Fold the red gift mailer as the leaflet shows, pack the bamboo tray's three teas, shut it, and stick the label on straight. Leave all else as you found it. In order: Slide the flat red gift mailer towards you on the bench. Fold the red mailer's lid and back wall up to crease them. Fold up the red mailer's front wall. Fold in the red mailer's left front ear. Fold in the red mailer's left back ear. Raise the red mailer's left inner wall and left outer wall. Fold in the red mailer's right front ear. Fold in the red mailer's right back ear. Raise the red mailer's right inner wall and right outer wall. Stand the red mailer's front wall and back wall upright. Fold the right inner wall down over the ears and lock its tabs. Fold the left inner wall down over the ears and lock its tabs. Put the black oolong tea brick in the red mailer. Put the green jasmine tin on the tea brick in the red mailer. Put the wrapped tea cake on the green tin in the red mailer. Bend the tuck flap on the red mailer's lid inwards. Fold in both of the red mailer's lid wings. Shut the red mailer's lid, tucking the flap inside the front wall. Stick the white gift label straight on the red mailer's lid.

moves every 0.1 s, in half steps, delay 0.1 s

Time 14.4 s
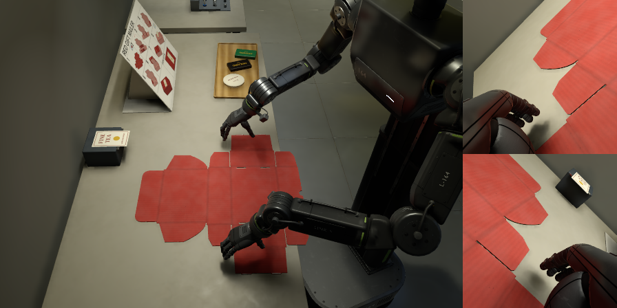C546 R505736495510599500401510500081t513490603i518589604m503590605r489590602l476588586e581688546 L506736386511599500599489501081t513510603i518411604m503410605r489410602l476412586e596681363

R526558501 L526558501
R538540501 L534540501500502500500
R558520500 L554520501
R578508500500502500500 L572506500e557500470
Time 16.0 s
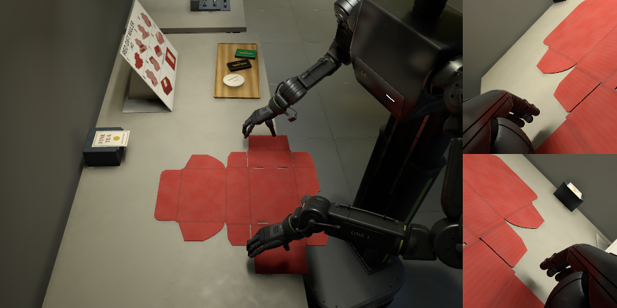C546 R524735497500600500400500497081t513490603i518589604m503589605r489590602l476588586e602682551 L523735385500600500600500496081t513510603i518411604m503411605r489410602l476412586e616680354

hold
hold
hold
hold
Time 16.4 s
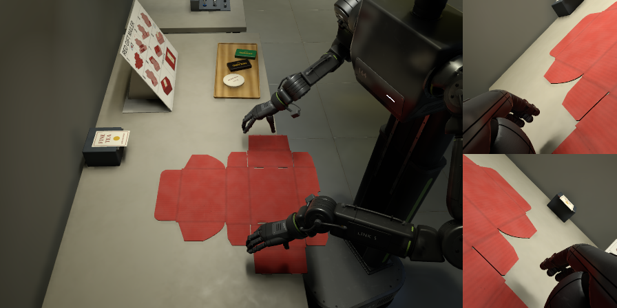C546 R523731497492600500401492494081t513490603i518589604m503590605r489590602l476588586e603680553 L522731384492600501599508492081t513510603i518411604m503411605r489410602l476412586e617678352

R470500505484498502500 L515500522492512506500
R438502508470496505500 L525502543486526512500
R410502512458494507500 L536502563482538518500
R400502513454492509500e425478540 L538502571481542521500
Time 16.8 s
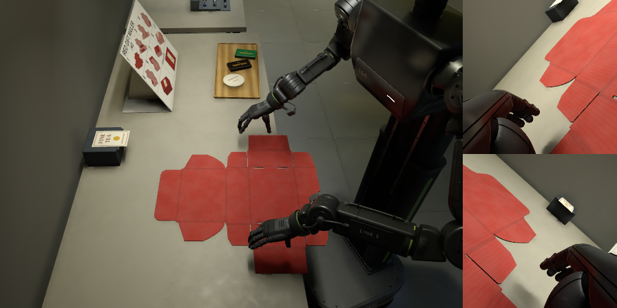C546 R520731497491599494401491493081t513490603i518589604m503590605r489590602l476588586e601680554 L524731387489599498599511487081t513510603i518411604m503411605r489410602l476412586e619678353

R396500513452492509500 L540502573481544521500
R396500513452492509500 L540502571479544521500
R396500513452492507500 L542502571478546519500
R396500513450492507500 L542502569480546519500
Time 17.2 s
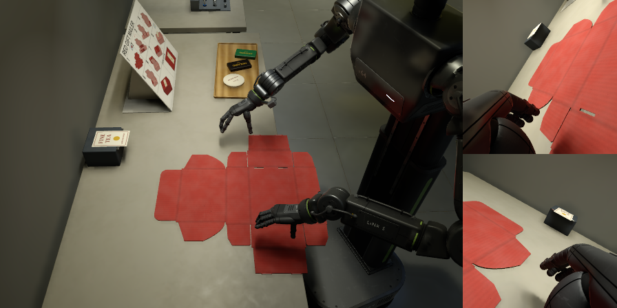C546 R502732498488593466402484491081t513490603i518589604m503590605r489590602l476588586e589676560 L530731399475596491590519460081t513510603i518411604m503411606r489410602l476412586e623679353

R394502511450492509500 L542502569481544521500
R394502513450492509500 L542504569481544521500
R392502515452494509500 L542504569481544521500
R392504519454496509500 L540502569481544521500
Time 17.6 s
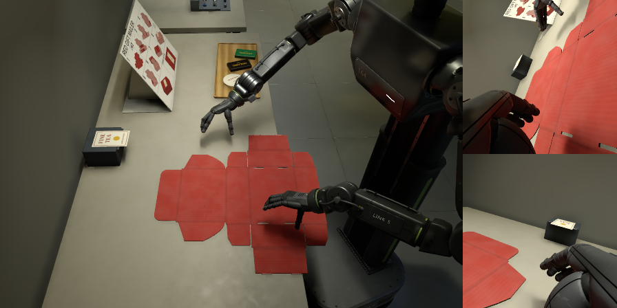C546 R488732498487582444403479491081t513490603i518589604m503590605r489590602l476588586e571670564 L535732408464593488577522440081t513510603i518411604m503411606r489410602l476412586e625680354

R398514511454496509500 L540502569480544519500
R408524496454494509500 L542502569480544519500
R417538476454492509500 L542504567478544519500
R429544462456490507500 L542504567479544521500
